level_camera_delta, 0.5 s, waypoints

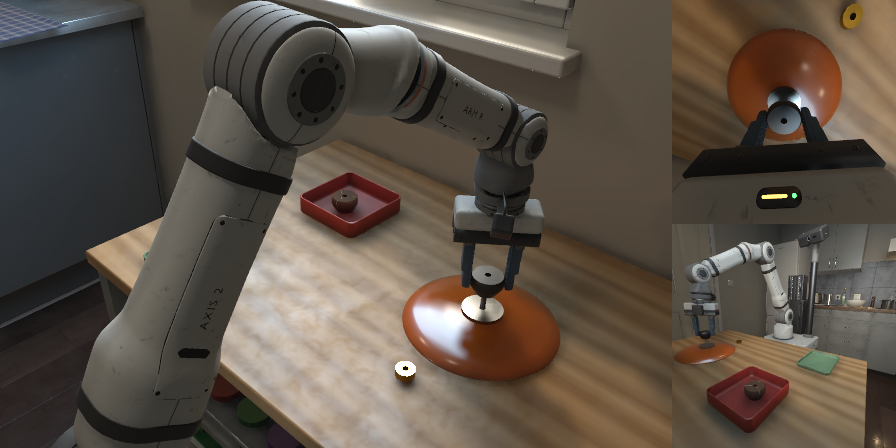R 214 558 726, 1 100 1, -99 0 11, 48. Base. Camera 1404, 0 54 84, 100 0 0

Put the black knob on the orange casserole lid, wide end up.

R500531500500500500487 B500500500
